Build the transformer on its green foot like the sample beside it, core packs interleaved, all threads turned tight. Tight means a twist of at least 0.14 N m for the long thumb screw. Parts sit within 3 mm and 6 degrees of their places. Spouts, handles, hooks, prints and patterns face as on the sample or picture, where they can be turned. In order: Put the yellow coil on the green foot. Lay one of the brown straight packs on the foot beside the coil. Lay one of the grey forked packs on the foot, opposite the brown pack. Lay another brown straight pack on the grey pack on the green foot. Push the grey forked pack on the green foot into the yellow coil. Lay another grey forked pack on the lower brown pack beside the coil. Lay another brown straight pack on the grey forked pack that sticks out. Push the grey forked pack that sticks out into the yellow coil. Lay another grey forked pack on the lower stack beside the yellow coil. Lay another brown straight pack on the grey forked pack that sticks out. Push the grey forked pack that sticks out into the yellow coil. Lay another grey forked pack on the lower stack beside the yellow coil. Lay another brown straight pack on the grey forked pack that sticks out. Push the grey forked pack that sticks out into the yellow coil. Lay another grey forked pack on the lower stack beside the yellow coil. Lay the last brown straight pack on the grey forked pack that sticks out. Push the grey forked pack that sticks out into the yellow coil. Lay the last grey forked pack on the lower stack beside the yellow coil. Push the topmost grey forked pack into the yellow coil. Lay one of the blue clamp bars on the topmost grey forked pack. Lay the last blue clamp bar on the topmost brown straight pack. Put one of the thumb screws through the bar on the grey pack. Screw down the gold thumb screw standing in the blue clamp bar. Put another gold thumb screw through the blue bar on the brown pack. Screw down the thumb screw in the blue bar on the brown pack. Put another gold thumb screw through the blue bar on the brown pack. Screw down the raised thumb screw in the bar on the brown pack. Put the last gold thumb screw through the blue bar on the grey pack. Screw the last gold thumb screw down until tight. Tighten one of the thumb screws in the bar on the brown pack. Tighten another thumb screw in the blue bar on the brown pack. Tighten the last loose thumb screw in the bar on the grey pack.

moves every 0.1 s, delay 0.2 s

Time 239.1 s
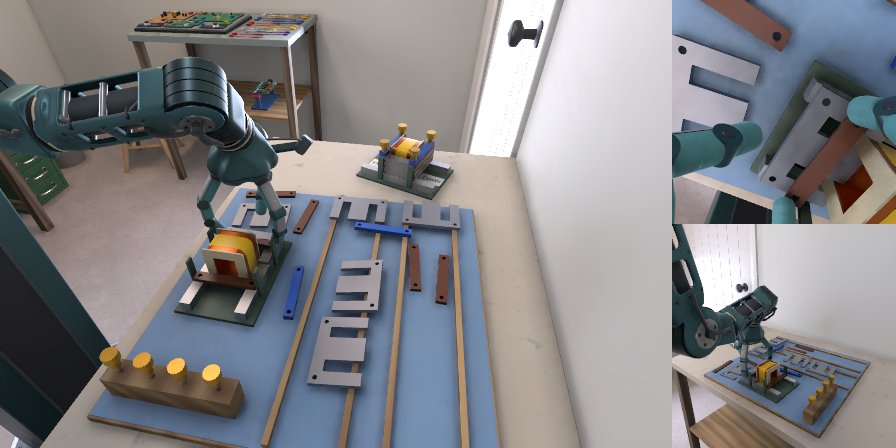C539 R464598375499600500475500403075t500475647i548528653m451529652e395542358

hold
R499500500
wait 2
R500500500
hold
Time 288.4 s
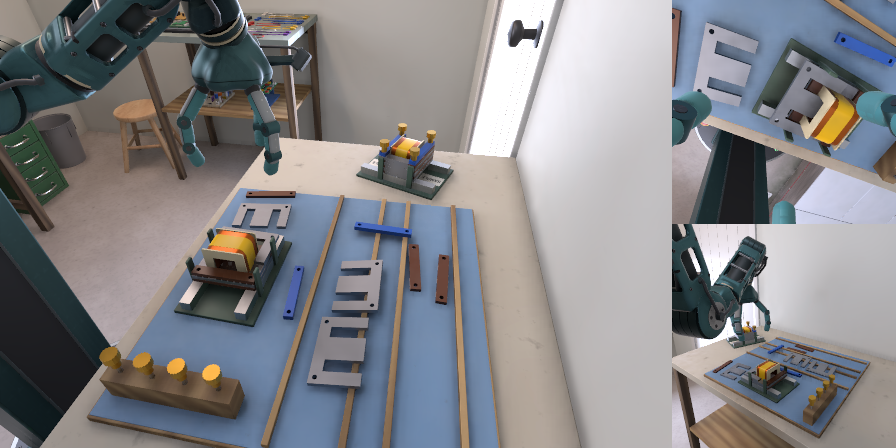C539 R465568376497599486477486404107t500438653i554531653m447531652e403537361

hold
R500500501
R500505509501498499500
R500513520503496499500
R500523534506494499500
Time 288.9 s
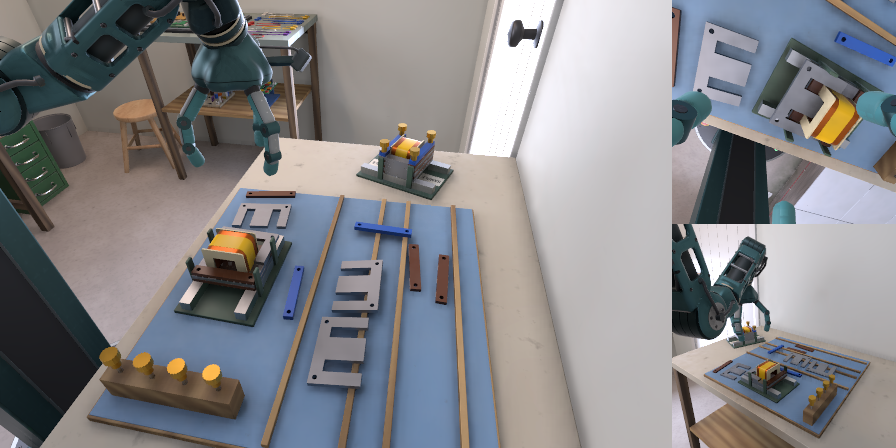C539 R465568376497599486477486404107t500438653i554531653m447531652e403537361

R501531545508493498500
R500536551509493498500
R500539552509492498500
R500540550509492499500
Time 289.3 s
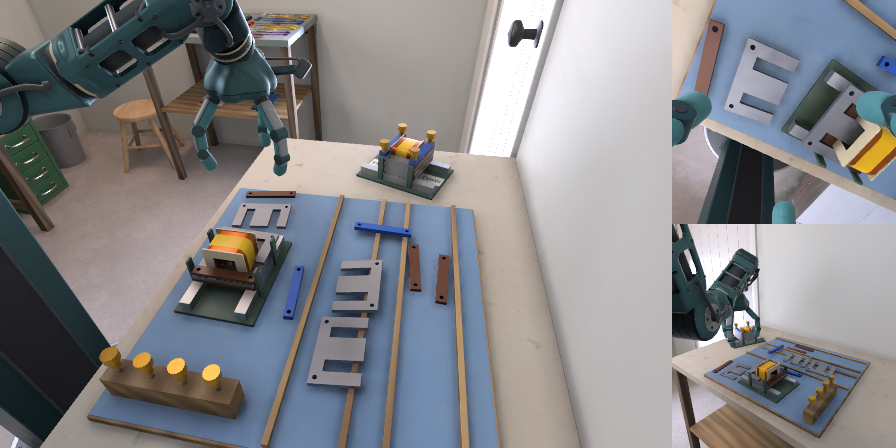C539 R465577389499600493484493402107t500438653i554531653m447531652e401538363

R500541546509493499500
R500535534507495499500
R500528521504497499500
R501516510502498499500
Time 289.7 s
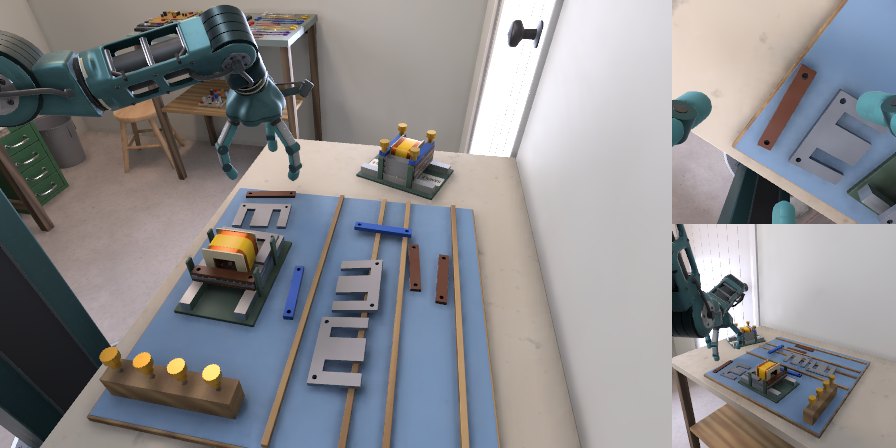C539 R465593409500600505494505400107t500438653i554531653m447531652e402537367

hold
hold
R500499499501500500500
hold
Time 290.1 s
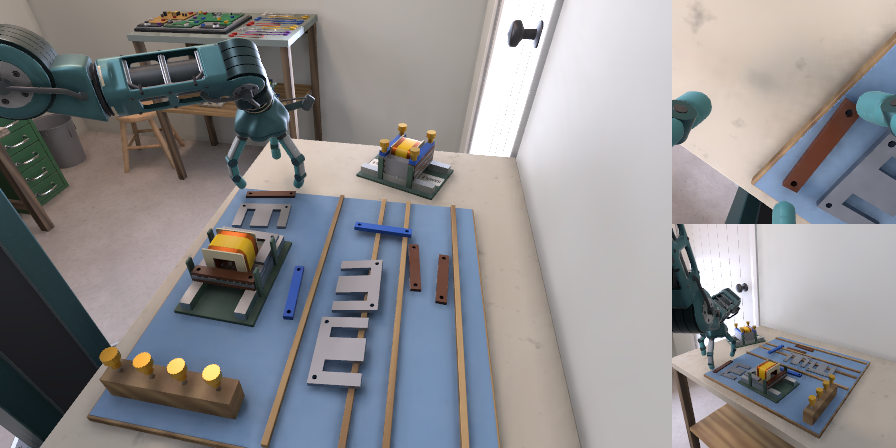C539 R466601415501600508498508400107t500438653i554531653m447531652e404536369

R500500500
hold
R500503501
R500506501500501501500
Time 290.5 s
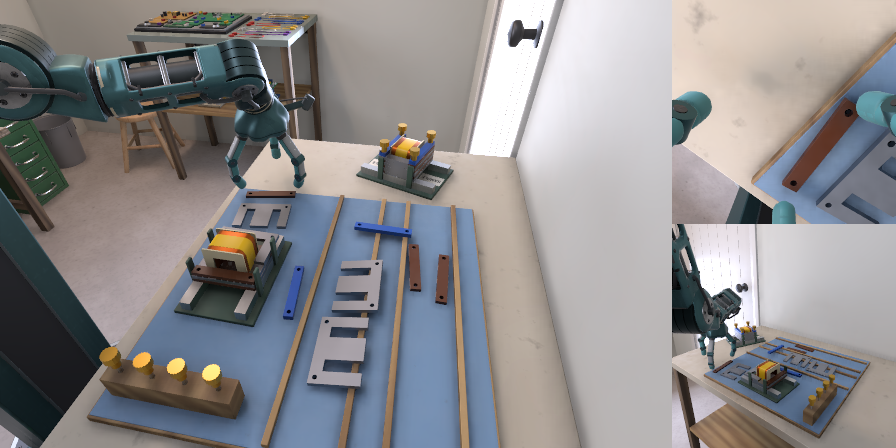C539 R466601415501600509497509400107t500438653i554531653m447531652e404536369

R500507501
R500507500
R500505500
R500504500t500502500i499499500m502499500
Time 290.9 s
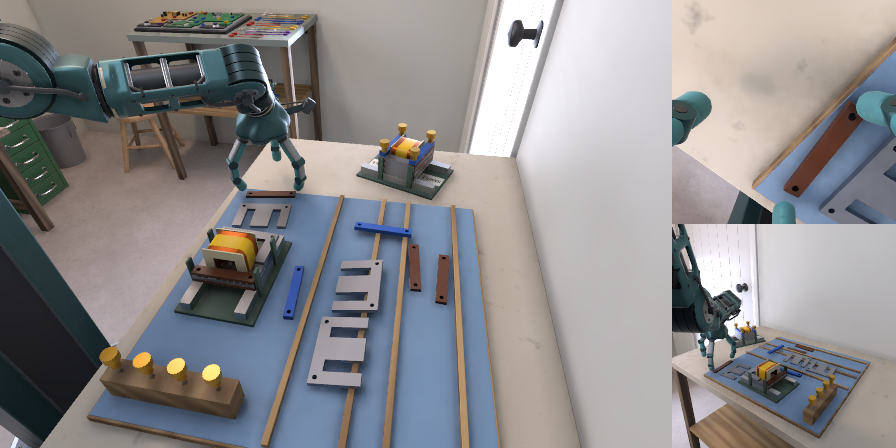C539 R466603416500600509497509400107t500438653i554531653m447531652e404536369

R500502501t500508500i494496500m507496500
R500502501t500512500i490494500m511494500
R500501500i490494500m511494500
Rt500506500i490494500m501500500
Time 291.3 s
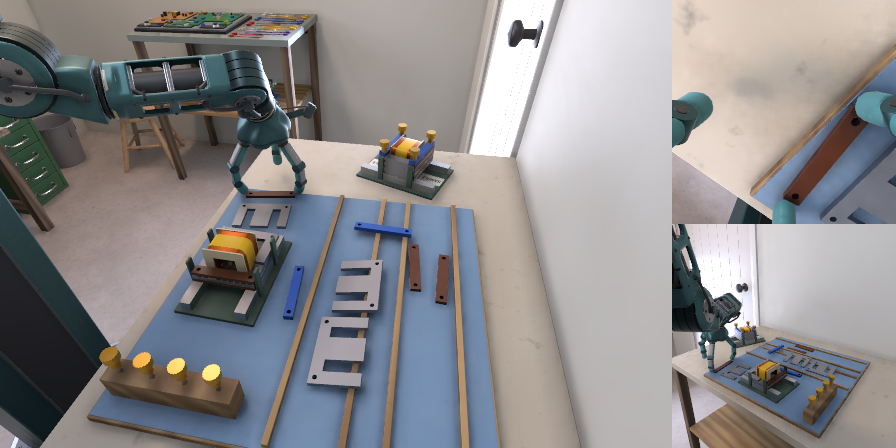C539 R466605416500600509497509400103t500441653i552530653m448530652e405536369

Rt500503500i500500499
Rt500504500i500500499
Rt500505500i501501500m501500500
Rt500500499i499499500
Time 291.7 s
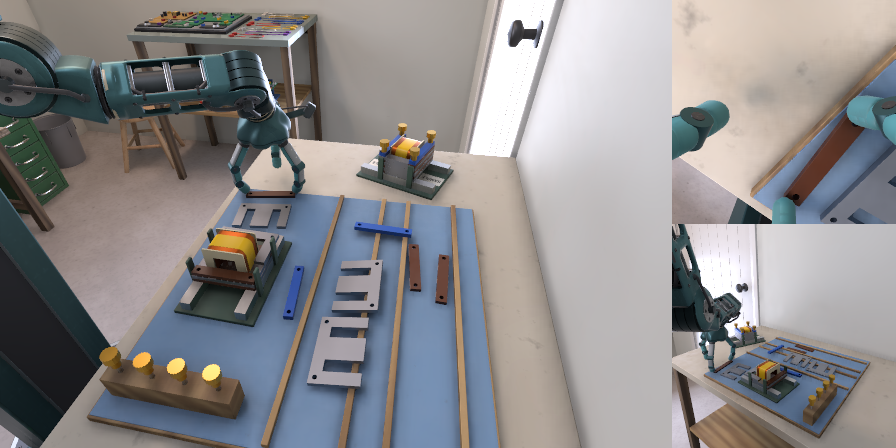C539 R466605416500600509497509400091t500451653i548528653m450529652e405536369

Rt500506499i489494500m510494500
R500500500t500514497i478487497m521488498
R500499500t500523494i467481492m532481493
R500498500t500519494i466480491m534480492
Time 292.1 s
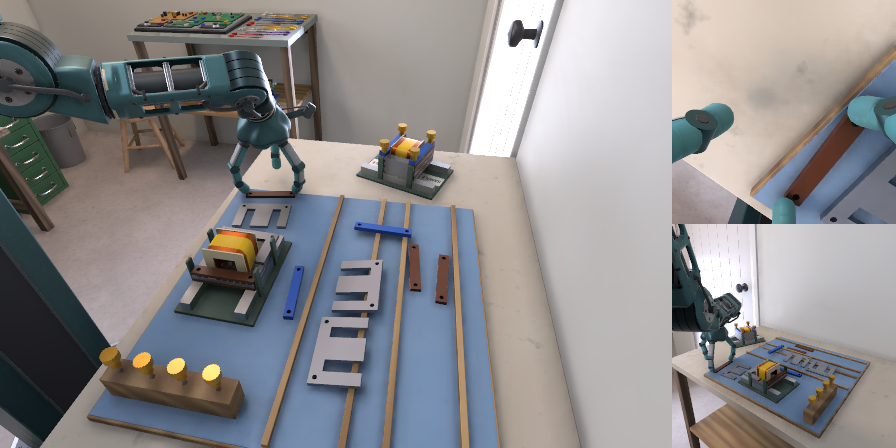C539 R466605416500600509497509400089t500454652i548528652m450529652e405536369

R500495500t500510497
R500492500t500502500
R500490500
R500490500
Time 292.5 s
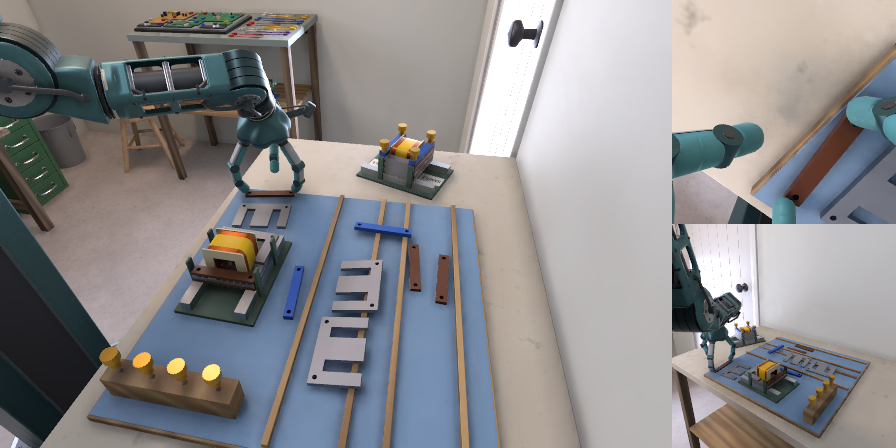C539 R466604416500600509497509400074t500477646i548528652m450529652e405536369

R500490500
R500492500
hold
hold
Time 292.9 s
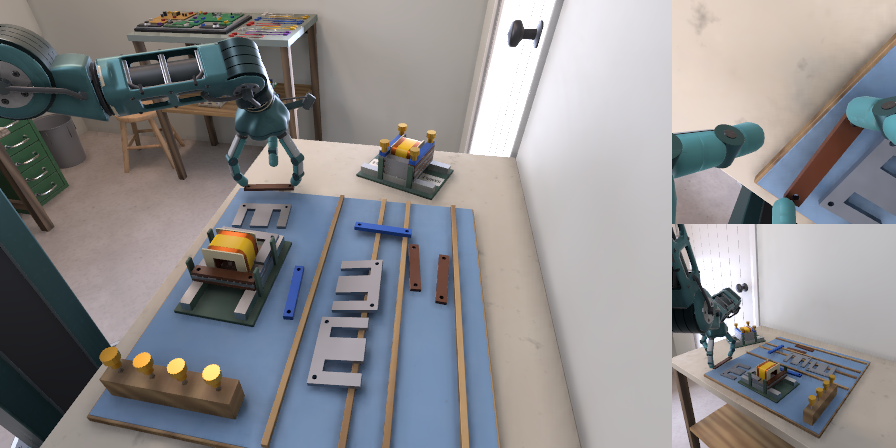C539 R466600416500600509497509400074t500476647i548528652m450529652e404536369

hold
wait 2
R500495492499501500500
R500491482499502500500
R499488467499505500500
